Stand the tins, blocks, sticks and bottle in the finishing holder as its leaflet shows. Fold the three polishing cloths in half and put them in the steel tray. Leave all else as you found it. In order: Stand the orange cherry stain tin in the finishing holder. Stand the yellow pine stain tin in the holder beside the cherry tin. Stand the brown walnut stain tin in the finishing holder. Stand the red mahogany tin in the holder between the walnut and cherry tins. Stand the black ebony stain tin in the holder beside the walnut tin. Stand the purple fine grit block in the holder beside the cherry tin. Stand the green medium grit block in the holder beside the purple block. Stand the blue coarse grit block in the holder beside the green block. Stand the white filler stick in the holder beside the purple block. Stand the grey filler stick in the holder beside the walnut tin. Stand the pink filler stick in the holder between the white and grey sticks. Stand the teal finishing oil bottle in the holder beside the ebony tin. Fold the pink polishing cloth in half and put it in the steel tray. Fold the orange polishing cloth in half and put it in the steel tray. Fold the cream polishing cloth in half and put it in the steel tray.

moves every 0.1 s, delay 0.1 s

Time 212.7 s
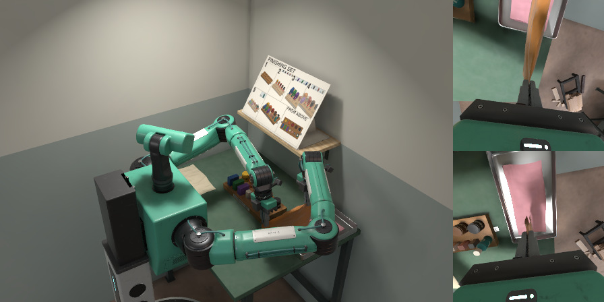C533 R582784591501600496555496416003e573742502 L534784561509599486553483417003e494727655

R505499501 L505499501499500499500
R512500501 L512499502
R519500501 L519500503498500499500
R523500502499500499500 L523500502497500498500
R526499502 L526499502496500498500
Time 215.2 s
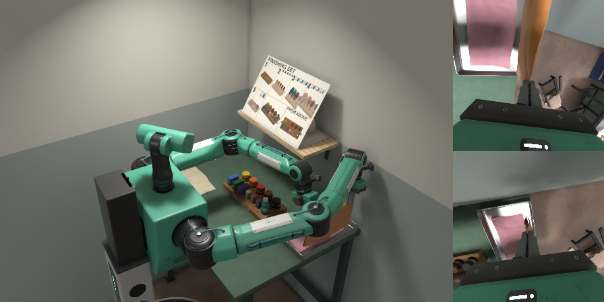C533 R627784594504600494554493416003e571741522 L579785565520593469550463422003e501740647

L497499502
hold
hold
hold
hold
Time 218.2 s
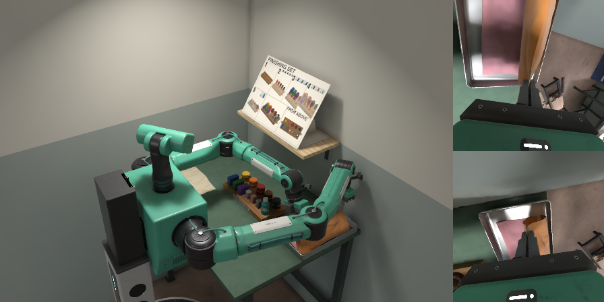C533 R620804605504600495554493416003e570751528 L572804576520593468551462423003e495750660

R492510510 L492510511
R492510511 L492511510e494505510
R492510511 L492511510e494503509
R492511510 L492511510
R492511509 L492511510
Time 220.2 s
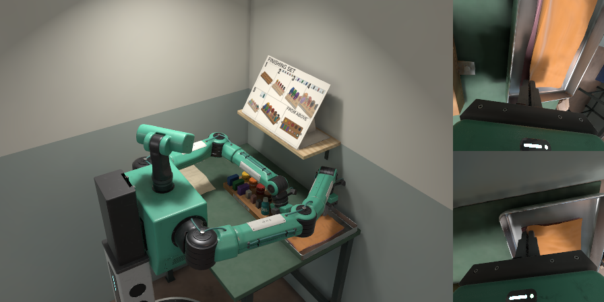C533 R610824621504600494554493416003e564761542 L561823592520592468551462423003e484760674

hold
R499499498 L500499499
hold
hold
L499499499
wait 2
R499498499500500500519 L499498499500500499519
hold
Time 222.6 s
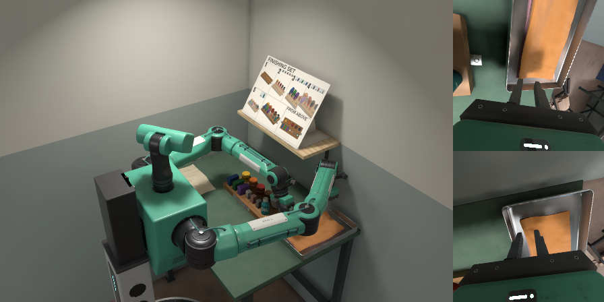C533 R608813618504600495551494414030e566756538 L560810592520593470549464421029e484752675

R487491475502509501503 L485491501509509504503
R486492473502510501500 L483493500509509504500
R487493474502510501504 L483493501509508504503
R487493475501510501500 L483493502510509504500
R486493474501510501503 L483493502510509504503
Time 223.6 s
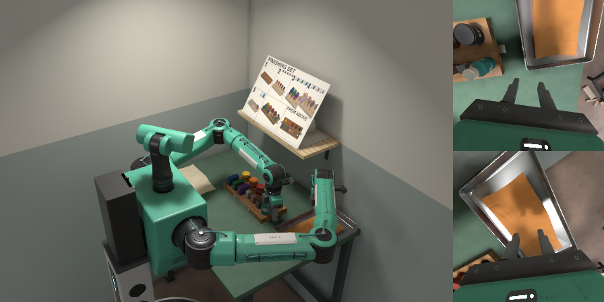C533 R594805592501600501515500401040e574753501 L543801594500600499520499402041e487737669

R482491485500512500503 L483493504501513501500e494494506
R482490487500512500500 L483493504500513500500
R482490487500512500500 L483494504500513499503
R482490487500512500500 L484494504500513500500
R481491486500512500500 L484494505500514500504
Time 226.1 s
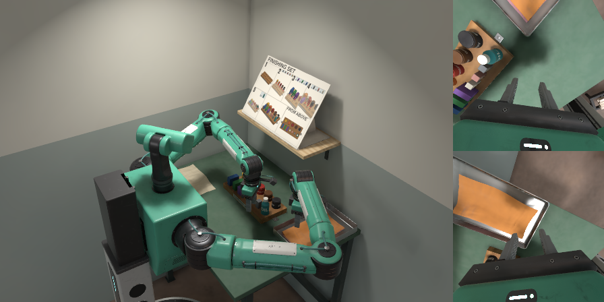C533 R570794575501600500460501408046e573748483 L522794600500600501460501409046e475733680

B493497538
B491496547
B490496554
B489496562
B487495568
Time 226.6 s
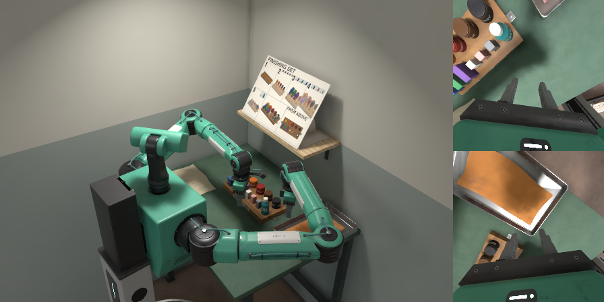C533 R561794592501600500474501403046e578748502 L510794610500600501474501404046e451733682

B486494574
B486494577
B485494580
B485494582
B485494583
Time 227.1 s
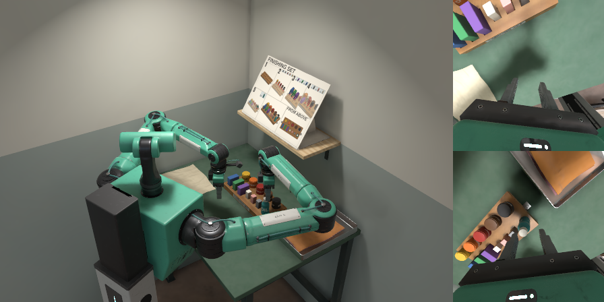C533 R536794623501600501505501400046e578748546 L481794625500600501504501400046e399733674

B485494583
B485494580
B485494578
B486494572
B487495567
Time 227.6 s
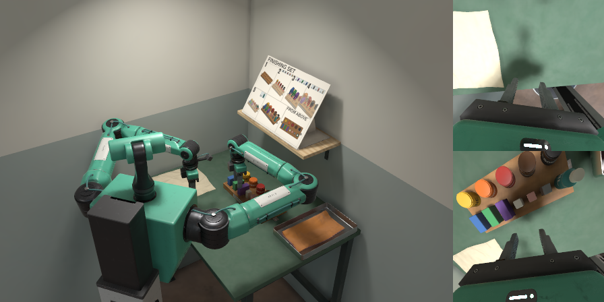C533 R506794643501600501531501405046e569748576 L453794630500600501531501405046e365733658

B489495560
B490496553
B492497546
B493498538
B495498527
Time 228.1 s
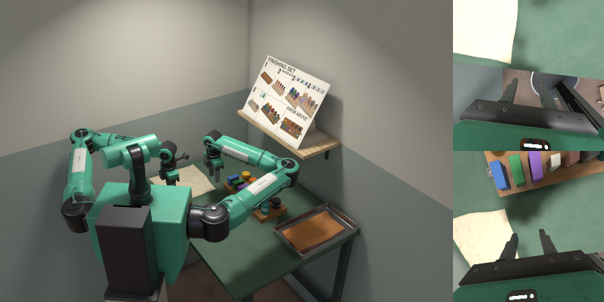C533 R478794653501600501552501415046e554748604 L429794628500600501551501414046e336733634

B497499517
B499499507
hold
hold
hold
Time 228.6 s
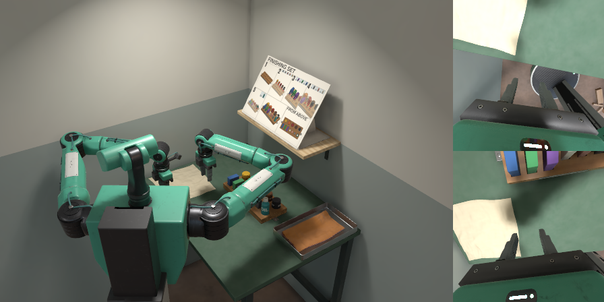C533 R473794655501600501556501417046e551748607 L425794627500600501555501417046e333733631

hold
R498500508 L497501508
R496502518500501500500 L495503518500501500500
R494505528500502500500 L493505528
R493506534500502500500 L492506534500502500500
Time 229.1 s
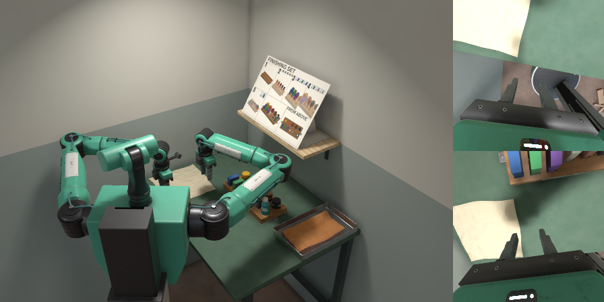C533 R472794658500600501555501417046e550748609 L424795631500600501555501416046e332734631

R492506537500502500500 L491506537
R492505537500502500500 L491506538500502500500
R492505538500502500500 L491506538e497505500
R493505537 L492506537500502500500
R493506538501502500500 L492506538
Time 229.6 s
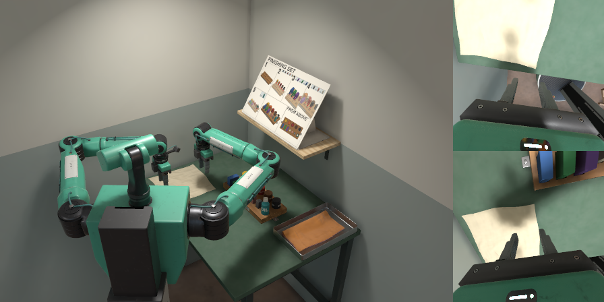C533 R468798680500600500552500414046e535750619 L420799653500600500552500414046e330738631

R493506537501502500500 L492507537501502500500
R493505535500502500500 L492505535
R494504530 L493504530501501499500
R495503522501501500500 L495503522
R497501515 L496502515500501500500e506502502
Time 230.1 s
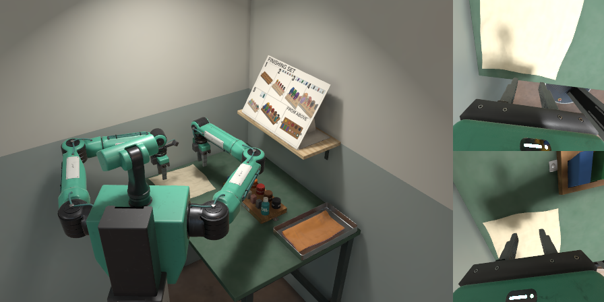C533 R465801699500600499549499413046e521751626 L416802671500600500549500413046e331742632

hold
R500499501 L500499501
L500499499501500500500
hold
R499500499 L499500499
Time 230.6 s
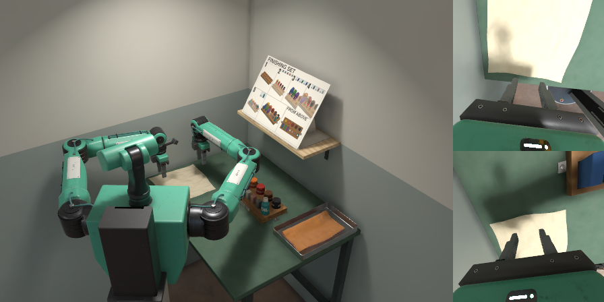C533 R465801701500600500549500413046e519751627 L415803674500600500549500413046e332742632

R499506499 L500505499
R499513499 L499512499
R499521500 L499520499
R499526500 L498526499
R499528499 L498528500
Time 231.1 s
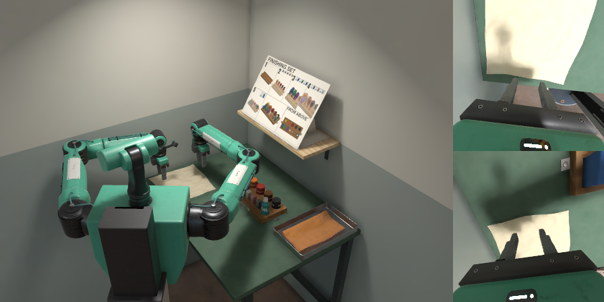C533 R464809702500600500549500413046e519755627 L415809674500600500549500413046e332746632

R499528499 L498527500e502512501
R499528500 L498527499
R499527500 L498525499
R499519499 L498520499
R499512499500501500500 L499512500
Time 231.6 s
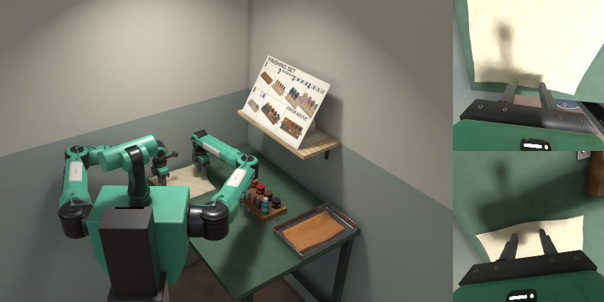C533 R464822702500600500549500413046e518762627 L414823674500600500549500413046e332752633

R500505499 L499505499
hold
L500499499
hold
hold
hold
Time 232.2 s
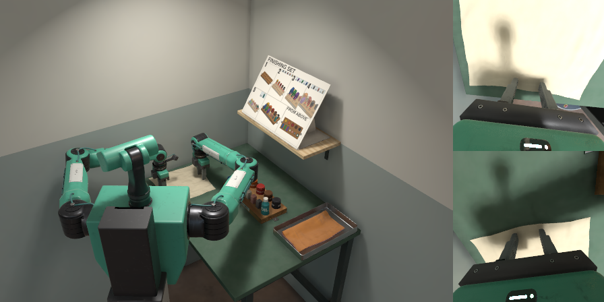C533 R464826702500600500548500412046e517764627 L414826675500600500549500413046e332754633

hold
R500498499
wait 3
R500500499 L500500499
R500501499 L500501499
R500502499 L500502499
R500503499 L500502499
R500503498 L500502499
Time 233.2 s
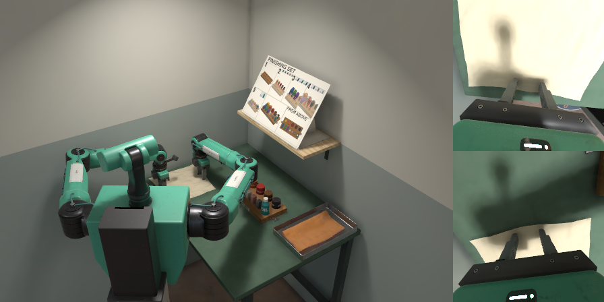C533 R464827702500600500548500412046e517764627 L414827675500600500549500413046e332754633

R500503498 L500502499
L500503499
L499503499
L499504499
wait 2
R500503498500500500494 L500503499500500500494
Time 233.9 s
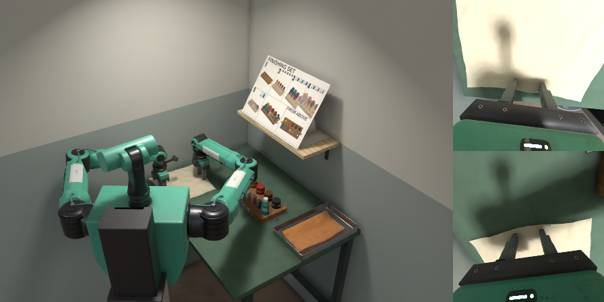C533 R464827702500600500548500412046e517764627 L414828674500600500549500413046e332755633

hold
hold
R500503499499500501500 L499502499
R500503499499500501492 L499502499501500500492
hold
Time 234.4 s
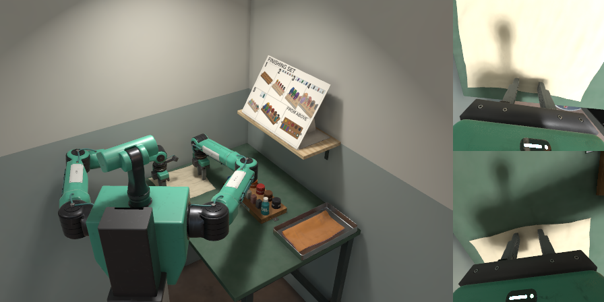C533 R464827702500600500548500413040e517764627 L414828674500600500549500413040e332755633

hold
hold
R499503499500500500493 L499503500500500500493
hold
L499502500
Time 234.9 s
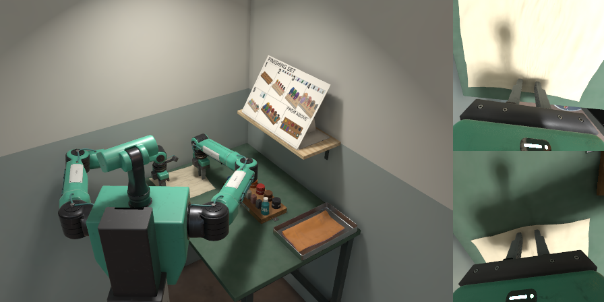C533 R464827702500600500548500413026e517764627 L414828674501600500549500413026e332755633

hold
R500503499500500500492 L499503500500500501492
hold
L499502500
hold
R500503499500500500490 L499502500501500500491
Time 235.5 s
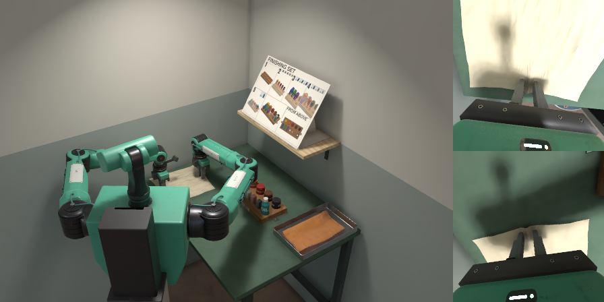C533 R464827702500600500548500413019e517764627 L414828674500600500549500413019e332755633

R500503499500500500490
L499503500500500500500
hold
R500503499500500500495 L499503500500500500495
R500503499500500500495 L499502499500500500495
